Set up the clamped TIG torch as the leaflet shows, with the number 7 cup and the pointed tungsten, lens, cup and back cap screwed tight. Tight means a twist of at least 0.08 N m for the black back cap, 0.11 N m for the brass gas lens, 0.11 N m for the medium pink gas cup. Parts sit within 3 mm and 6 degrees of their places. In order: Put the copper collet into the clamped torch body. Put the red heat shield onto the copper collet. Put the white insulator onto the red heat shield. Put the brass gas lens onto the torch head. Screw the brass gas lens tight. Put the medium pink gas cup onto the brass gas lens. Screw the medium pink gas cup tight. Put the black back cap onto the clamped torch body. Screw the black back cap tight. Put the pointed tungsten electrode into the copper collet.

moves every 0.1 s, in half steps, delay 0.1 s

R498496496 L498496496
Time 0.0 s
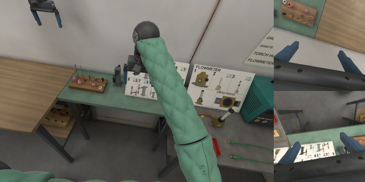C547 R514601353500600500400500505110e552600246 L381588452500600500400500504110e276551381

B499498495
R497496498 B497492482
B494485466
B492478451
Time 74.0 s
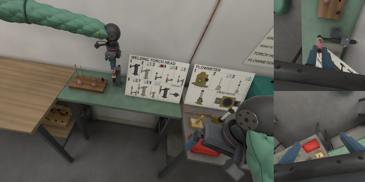C547 R565601279500600500408500539110e564601165 L477627413500600500524500597015e355546385

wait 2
L498500499
L498504499
L498514499
L498522499
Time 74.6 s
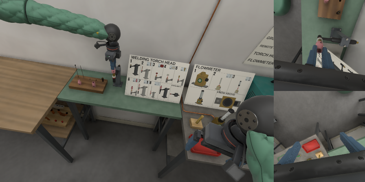C547 R565601279500600500408500539110e564601165 L477628412500600500524500597015e355546385

L498524499
L497520498
L497512498
L497506498
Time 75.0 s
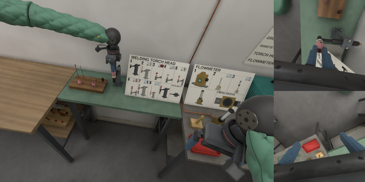C547 R565601279500600500408500539110e564601165 L478633413500600500524500597015e355549386

hold
hold
hold
L497502498500532500500
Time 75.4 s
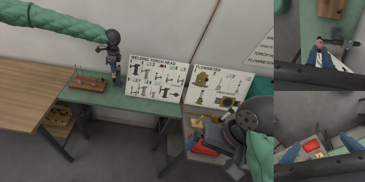C547 R565601279500600500408500539110e564601165 L478633413500600500524500597015e356549386

L497502498500568500500
L497502498500592500500e508534510
L497502498500606500500
L497502498500614500500
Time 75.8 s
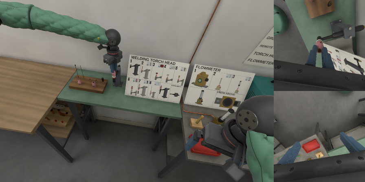C547 R565600279500600500408500539110e564600165 L478633413500600500569500573015e355552387

L497500498500618500500
L497500498498616499500
L497500498498616499500
L497500498500616500500e512536507
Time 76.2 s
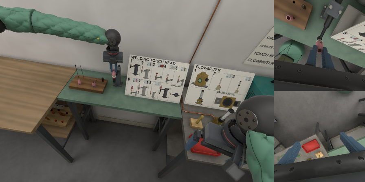C547 R565601279500600500408500539110e564600165 L478634413500600500600500496015e353559390

L497500498500616500500
L497500498498616499500
L497500498498618499500
L497500498500616500500e514530504
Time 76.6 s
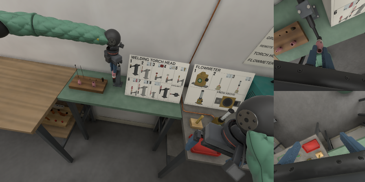C547 R565601279500600500408500539110e564601165 L477634413500600500555500416015e352566392

L497500498500616500500
L497500498498612499500
L497500498498612499500
L497500498498612499500e517526503
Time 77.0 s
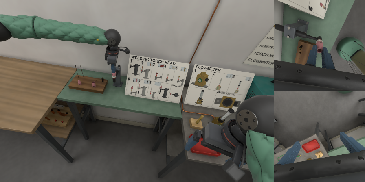C547 R565601279500600500408500539110e564601165 L477634413500600500485500401015e351569393

L497500498500610500500
L497500498500612500500
L497500498500610500500
L497500498500612500500
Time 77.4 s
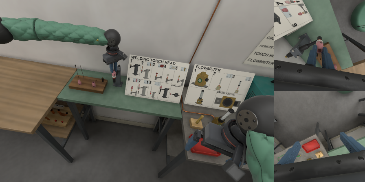C547 R565601279500600500408500539110e564601165 L477634413500600501413501452015e351573394

L497500498498608499500
L497500498497610501500e519522500
L498500496499610502500
L498500496500610500500
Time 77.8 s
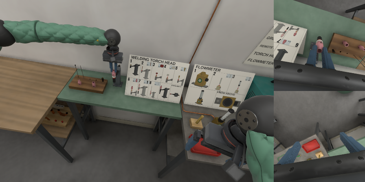C547 R565601279500600500408500539110e564601165 L478634413500600500402500520015e351576394

L498498496500610500500
L497498498500604500500
L497498498500594500500e517514498
L497498498500568500518
